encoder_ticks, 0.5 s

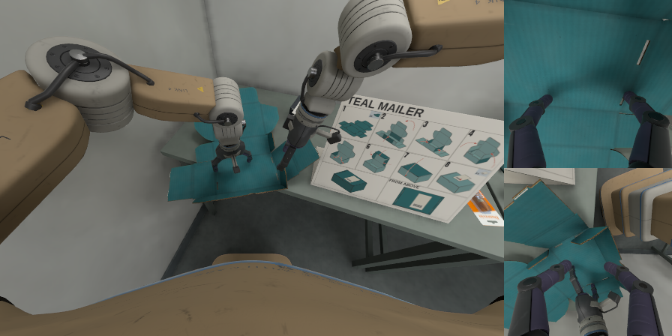R joints 113 17 -105 103 -65 15 20, 390 -90 154, 7 20 -98, -94 34 0, 50, tips 0 -34 146, 0 33 147. L joints 97 -7 -118 71 -65 3 98, 460 71 22, 20 5 -98, -32 95 -1, 111, tips 0 64 147, 0 -63 146. Torso joints 519. Base. Head 0 55. Camera 93 0 527, 57 0 -82, 0 -100 0
3334,2240,858,3226,1305,2218,2270,50,0,-34,146,0,33,147,3153,1971,700,2858,1310,2078,3168,111,0,64,147,0,-63,146,519,0,0,2048,2047,2674

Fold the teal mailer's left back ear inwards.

3333,2240,858,3226,1306,2216,2270,50,0,-34,146,0,33,147,3155,1965,688,2846,1332,2086,3109,111,0,64,147,0,-63,147,519,3,-33,2102,2048,2674
